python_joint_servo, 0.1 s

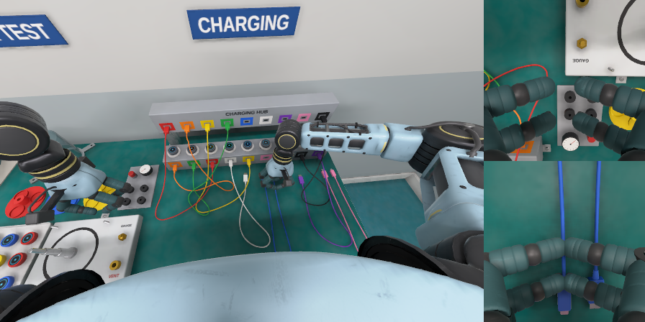R joints 76 49 -98 114 88 -79 -25, 347 -147 788, -25 6 -97, 2 100 6, 0, tips 19 -6 109, 19 6 109, -19 5 109, -19 -6 109. L joints 102 92 -95 140 104 -102 -40, 268 302 945, -20 0 -98, 0 100 0, 14, tips 19 15 109, 19 -15 109, -19 -15 109, -19 15 109. Torso joints 645. Base. Head -6 57. Camera 122 -6 1331, 53 -5 -84, -10 -100 0
right.servo_j([1.321, 0.852, -1.717, 1.991, 1.537, -1.379, -0.429])
right.gripper.move(0.000)
right.move_thumb(0.019, -0.006, 0.109)
right.move_index(0.019, 0.006, 0.109)
right.move_middle(-0.019, 0.005, 0.109)
right.move_ring(-0.019, -0.006, 0.109)
left.servo_j([1.778, 1.606, -1.661, 2.450, 1.812, -1.781, -0.700])
left.gripper.move(0.014)
left.move_thumb(0.019, 0.015, 0.109)
left.move_index(0.019, -0.015, 0.109)
left.move_middle(-0.019, -0.015, 0.109)
left.move_ring(-0.019, 0.015, 0.109)
torso.move(0.645)
base.move(0.000, 0.000, 0.000)
head.move(-0.099, 1.001)

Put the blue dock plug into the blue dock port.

right.servo_j([1.367, 0.856, -1.694, 2.051, 1.566, -1.454, -0.375])
right.move_thumb(0.019, -0.002, 0.106)
right.move_index(0.019, 0.000, 0.105)
right.move_middle(-0.019, 0.000, 0.105)
right.move_ring(-0.019, -0.001, 0.105)
